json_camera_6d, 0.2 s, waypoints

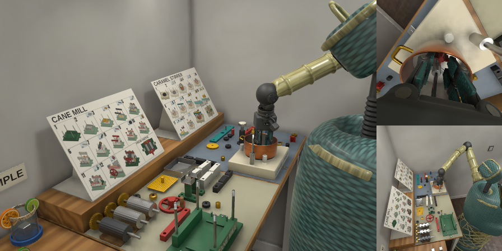R 310 83 1320, 3 88 48, -100 4 -1, 31. Base. Camera 632, -3 -94 -34
{"arm": {"position": [0.310, 0.083, 1.320], "rotation": [0.031, 0.480, -0.877, -0.999, 0.040, -0.013], "gripper": 0.031}, "base": [0.000, 0.000, 0.000]}

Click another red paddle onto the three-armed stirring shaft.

{"arm": {"position": [0.311, 0.099, 1.327], "rotation": [0.030, 0.479, -0.877, -0.999, 0.041, -0.011], "gripper": 0.021}, "base": [0.000, 0.000, 0.000]}
